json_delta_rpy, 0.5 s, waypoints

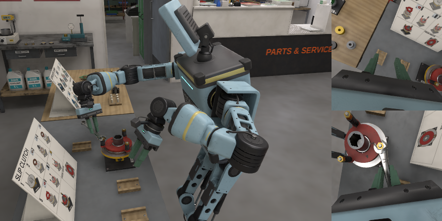R 566 -62 148, -16 33 -93, 90 44 0, 18. L 427 360 254, 51 11 -86, 20 -98 0, 45. Base. Camera 536 1188 855, -23 -87 -44, -97 24 2

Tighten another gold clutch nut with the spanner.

{"right": {"position": {"x": -10.6, "y": -2.9, "z": -0.1}, "rotation": {"roll": 0.2, "pitch": -0.1, "yaw": -9.3}, "grip": 0.00}, "left": {"position": {"x": 0.0, "y": 0.4, "z": -0.2}}, "base": {"forward": 0.0, "left": 0.1, "turn_left": 0.0}}
